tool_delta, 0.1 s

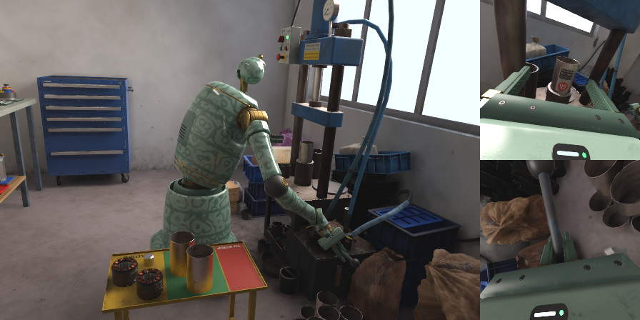R 495 773 1227, 59 68 -44, -81 54 -24, 13. L 279 423 1973, 98 -3 -18, -18 0 -98, 110. Base. Camera 1141, 1 28 96, 100 -5 0

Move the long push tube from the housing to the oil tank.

R499497500500501500487 L500500500500500500500 B500500500
